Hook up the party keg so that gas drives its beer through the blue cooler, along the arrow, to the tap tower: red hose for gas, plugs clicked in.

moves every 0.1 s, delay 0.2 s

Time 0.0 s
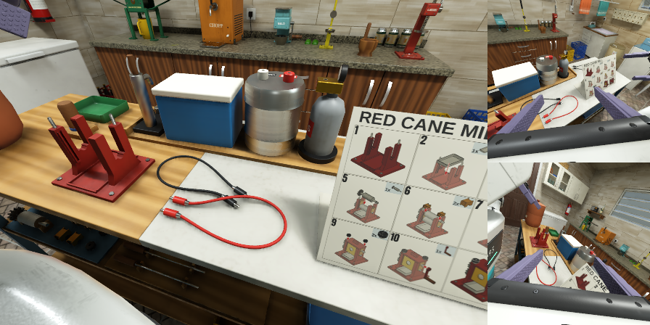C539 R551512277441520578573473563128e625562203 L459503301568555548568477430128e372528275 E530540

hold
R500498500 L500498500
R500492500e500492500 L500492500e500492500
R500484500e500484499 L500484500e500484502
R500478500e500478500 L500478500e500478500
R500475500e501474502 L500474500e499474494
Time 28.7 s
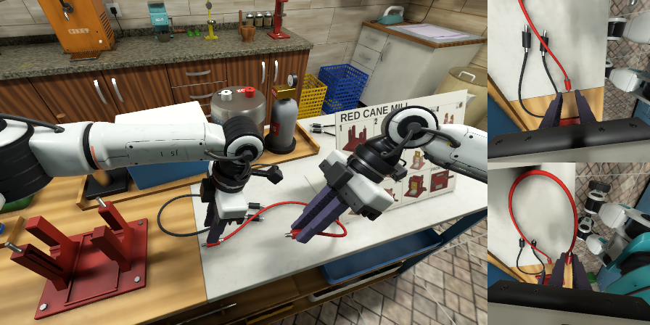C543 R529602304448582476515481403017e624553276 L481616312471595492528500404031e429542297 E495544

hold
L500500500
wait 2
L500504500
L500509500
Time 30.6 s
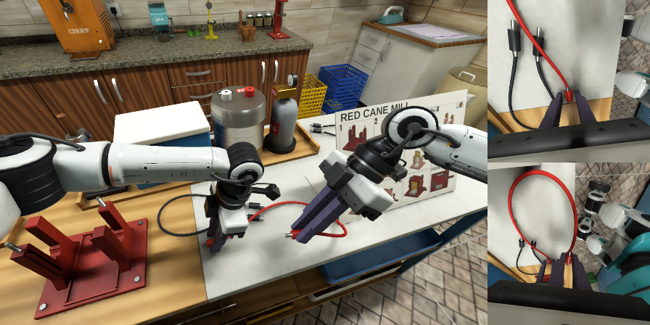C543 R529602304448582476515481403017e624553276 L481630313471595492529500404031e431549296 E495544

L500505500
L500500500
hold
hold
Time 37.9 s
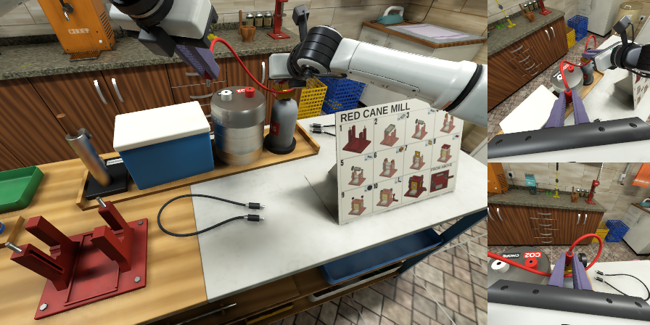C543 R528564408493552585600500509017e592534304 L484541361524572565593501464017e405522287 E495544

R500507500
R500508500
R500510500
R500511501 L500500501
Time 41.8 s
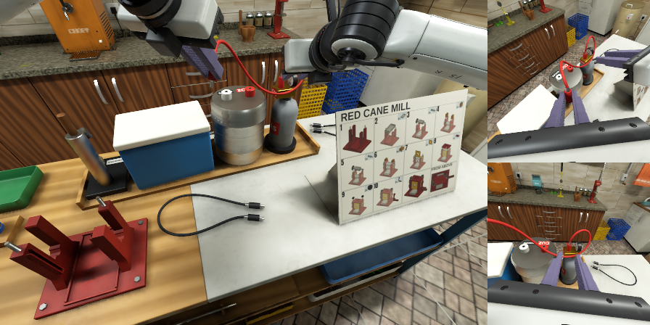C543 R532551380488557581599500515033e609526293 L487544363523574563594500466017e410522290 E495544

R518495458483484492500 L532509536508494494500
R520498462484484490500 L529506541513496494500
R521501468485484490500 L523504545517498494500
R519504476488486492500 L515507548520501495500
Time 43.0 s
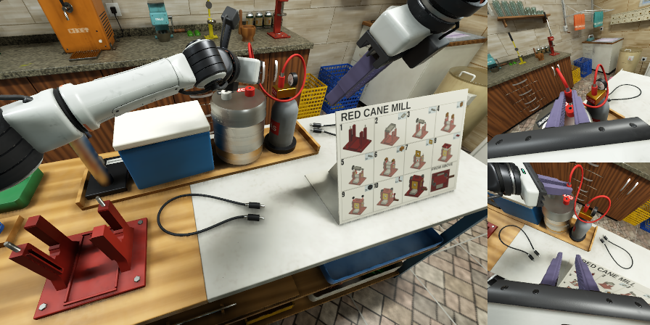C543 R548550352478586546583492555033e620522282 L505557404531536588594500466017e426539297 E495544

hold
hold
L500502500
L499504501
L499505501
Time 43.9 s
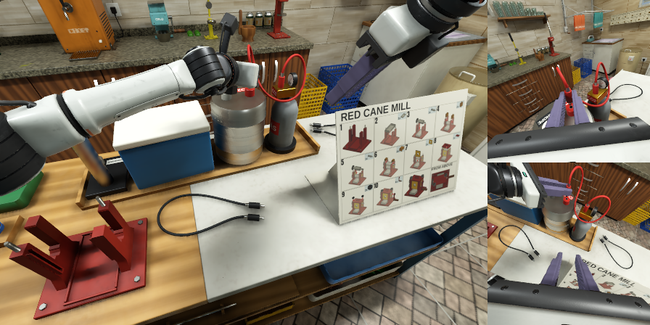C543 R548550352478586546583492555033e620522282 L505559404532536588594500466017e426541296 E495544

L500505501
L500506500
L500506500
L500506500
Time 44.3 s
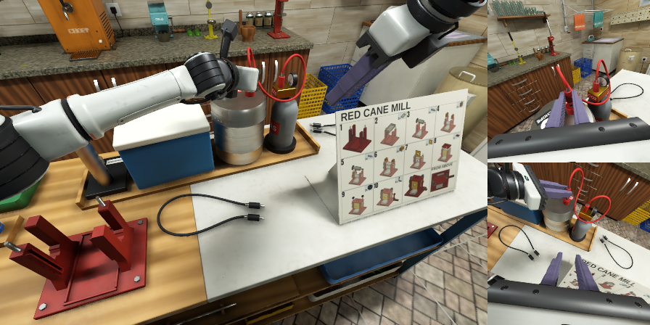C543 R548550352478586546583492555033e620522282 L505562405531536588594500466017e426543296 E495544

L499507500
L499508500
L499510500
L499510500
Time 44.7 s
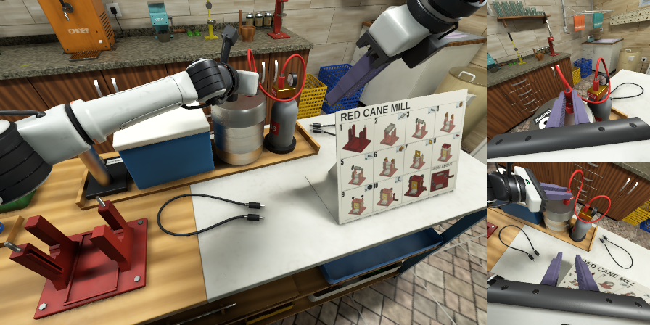C543 R548550352478586546583492555033e620522282 L505563405532535588594500466017e426544296 E495544

L499512500
L499514500
L499516501
R500501501 L499518501
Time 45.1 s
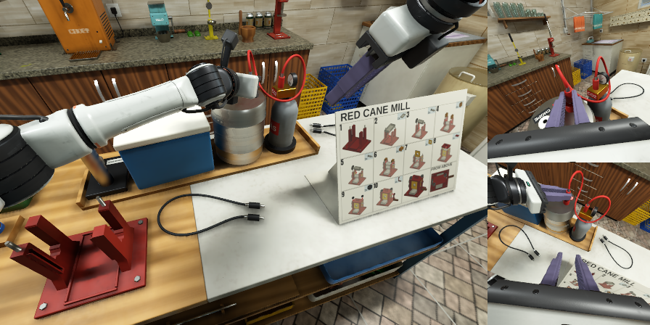C543 R548550352478586546583492555033e620522283 L505564405532533589594500466017e426546296 E495544

L499520501
L499521501
hold
L499518501
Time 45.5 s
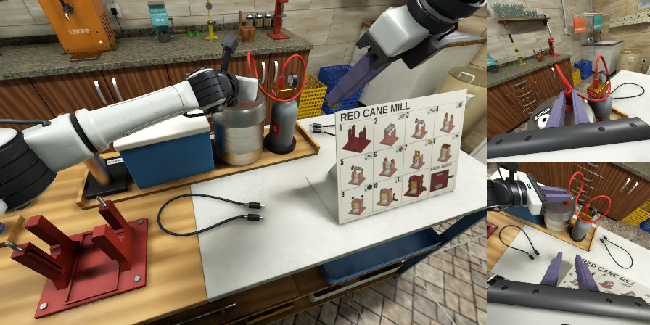C543 R548550352478586546583492555033e620522283 L505566405532532589594500466017e426547296 E495544

hold
hold
L499513501
L499508501
L499503501
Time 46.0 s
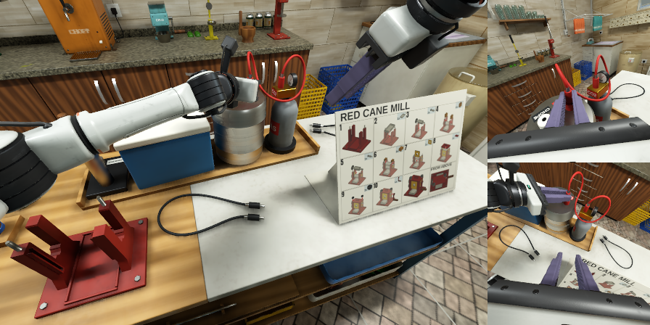C543 R548550352478586546583492555033e620522283 L505566405532532589594500466017e426547296 E495544

L499499501
L499498500
L499498500
hold
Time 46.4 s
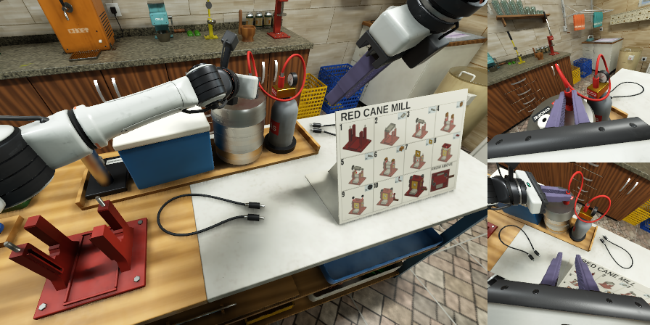C543 R548550352478586546583492555033e620522282 L505565404532536588594500466017e426545296 E495544

hold
hold
L499498500500500500513
hold
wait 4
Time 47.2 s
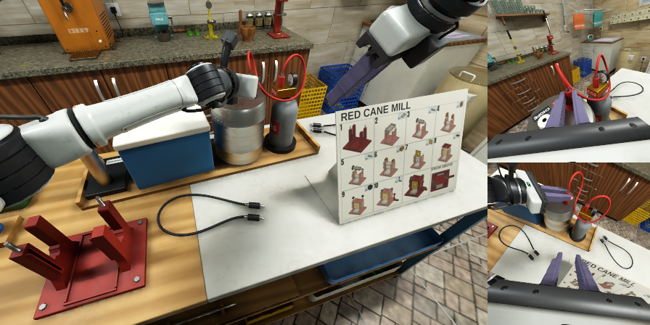C543 R548550352478586546583492555033e620522282 L505565405532535588594500466028e426545296 E495544

L501501499
L500499497e498496500
L497497494
L494493487
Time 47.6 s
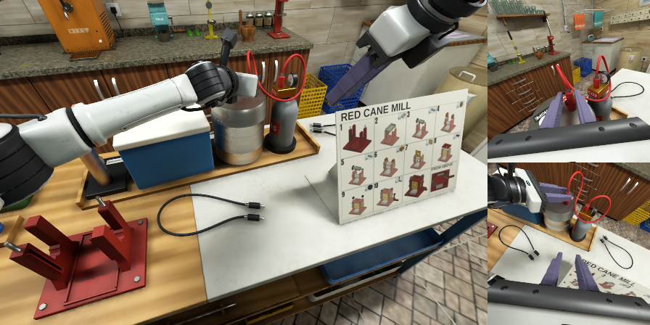C543 R548550352478586546583492555033e620522282 L505565404532536588594500466030e426544296 E495544

L493490480
L491487475499500499500
L490487472497501498503
L490491474493502495500
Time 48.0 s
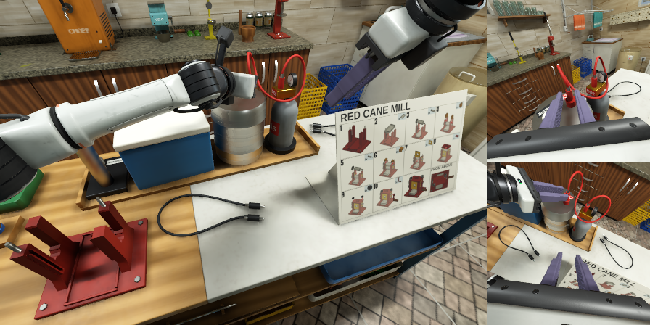C543 R548551352478586546583492555033e620522282 L502562397532536588594500466030e418543294 E495544

L491495476488503491500e478489492
L493499478483503488500
L495502479480503487500
L498505480478502487500
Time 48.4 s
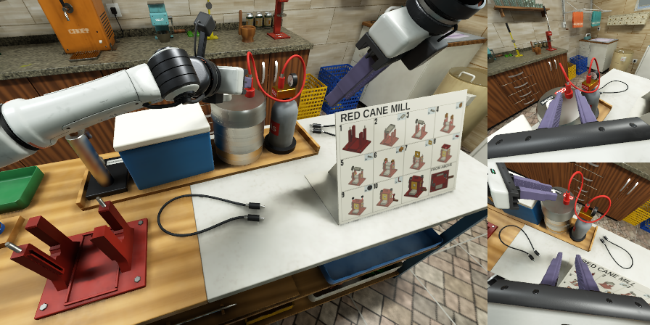C543 R548551352478586546583492555033e620522282 L498558386538543582592486464033e408540290 E495544

L499505480477500487500
L501506479476498489500
L502507480476496490500
L504508481476494492500
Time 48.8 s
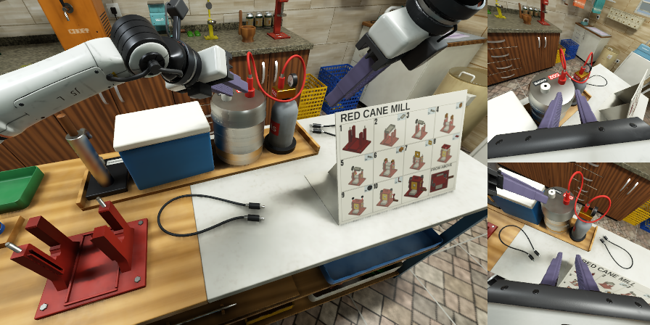C543 R548551352478586546583492555033e620522282 L497560377550558564586456473033e406538289 E495544

L504510481477492494500
L505511481478490495500
L506514481478489496500
L507516482478488497500
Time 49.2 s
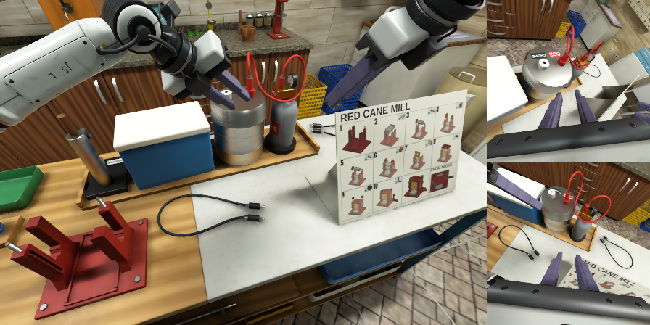C543 R548551352478586546583492555033e620522282 L498564368552572546581441501033e409537291 E495544

L507517482478486497500
L507520482479484498500
L507522483480483499500
L508525483480483499500
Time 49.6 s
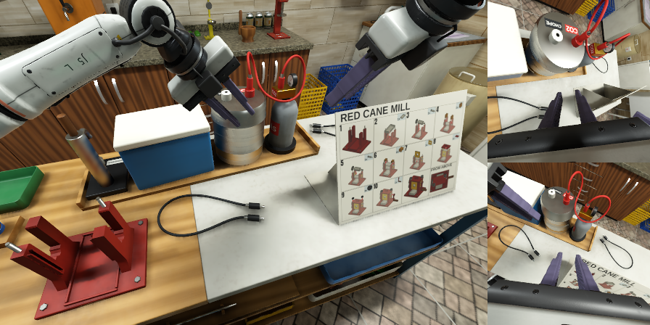C543 R548551352478586546583492555033e620522282 L502571360549582530574443536033e415537293 E495544

L508527483481482499500
L507530484481481499500
L506532484481481499500
L505536484482481499500
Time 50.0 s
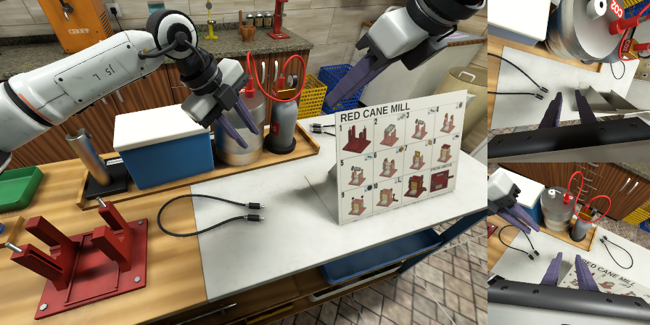C543 R548551352478586546583492555033e620522282 L505582353544588517558458570033e419540295 E495544

L505539484482481499500e503515499
L503541485483481498500
L501542486483482498500
L500537488486485498500
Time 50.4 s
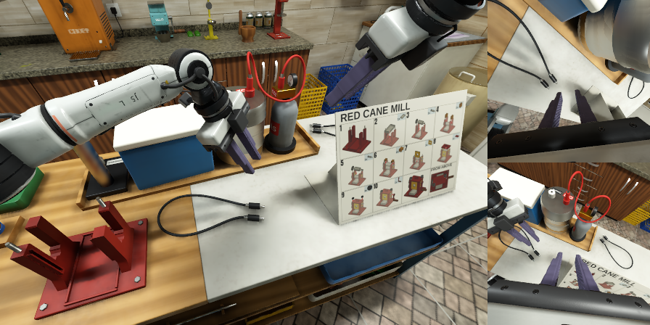C543 R548551352478586546583492555033e620522282 L508598346543590505533480592033e421547295 E495544

L501530491489489498500
L500519495493493499500
L500509497497496500500
L500503499
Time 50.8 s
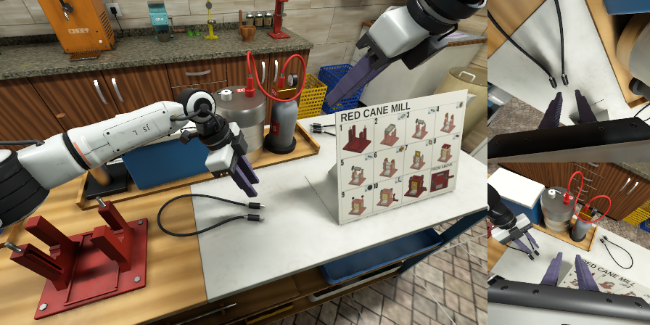C543 R548551352478586546583492555033e620522282 L508614341545589496512499599033e422555293 E495544

L499501500500500500500
hold
L500500500
hold
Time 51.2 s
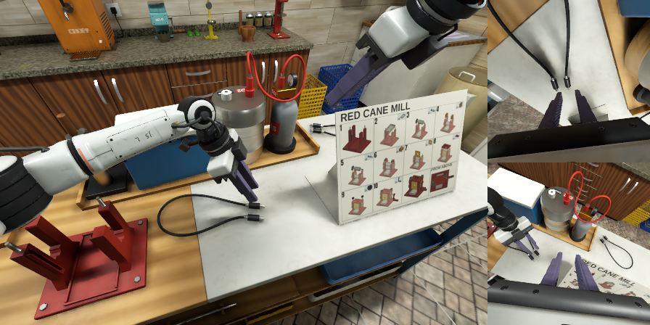C543 R548551352478586546583492555033e620522282 L508615340545589495510500599033e421555293 E495544

hold
L501505500
L501512500
L501520500
L502524501500499500500
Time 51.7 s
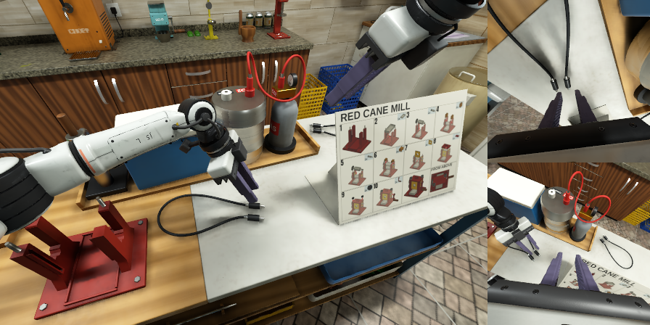C543 R548551352478586546583492555033e620522282 L508617340545589495510500599033e422556293 E495544

L502523500
L501518500
L500513500
L500508500
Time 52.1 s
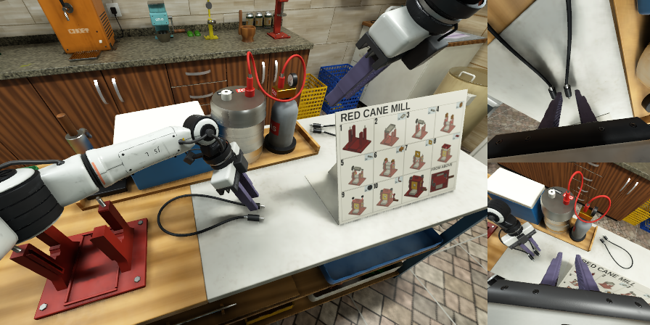C543 R548551352478586546583492555033e620522282 L509627341545589496509500600033e424561292 E495544

L500504500
hold
hold
L500500500500500500467
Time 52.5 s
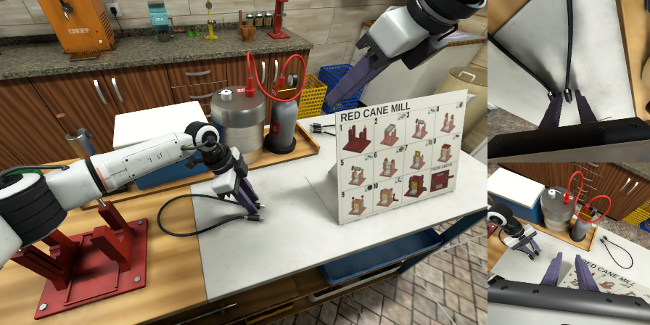C543 R548551352478586546583492555033e620522282 L509629340545589496509500600033e424562292 E495544

hold
hold
hold
hold
hold
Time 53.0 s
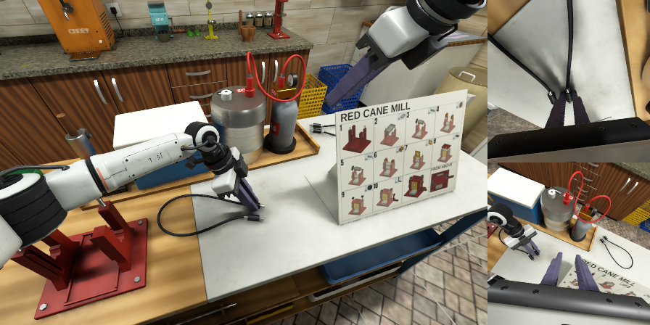C543 R548551352478586546583492555033e620522282 L509629341545589496509500600017e424562292 E495544

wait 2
L500497500
L500492500
L500483500
L500471500
L500469500
L500479500
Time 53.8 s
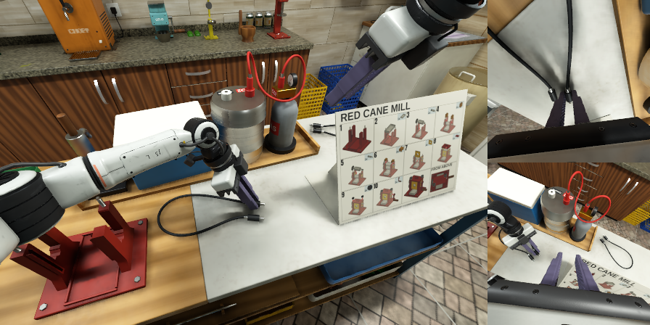C543 R548551352478586546583492555033e620522282 L509624340545589496509500600017e423558293 E495544

L500489500
hold
hold
hold
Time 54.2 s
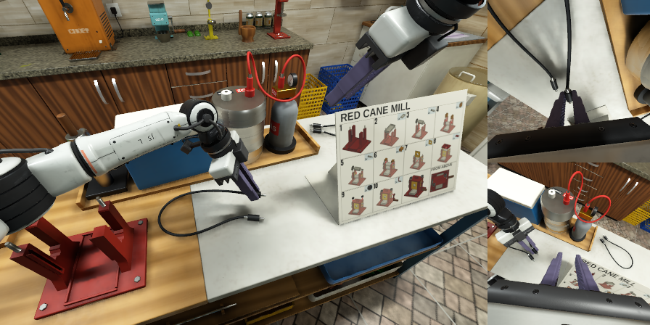C543 R548551352478586546583492555033e620522282 L509615341545589496509500600017e422555293 E495544

R499501499500499499500 L498499500501500500500
R497503498500498498500 L494498500
R492507495500497496500 L486494501503501500500
R487514492499495494500 L478490501506501500500
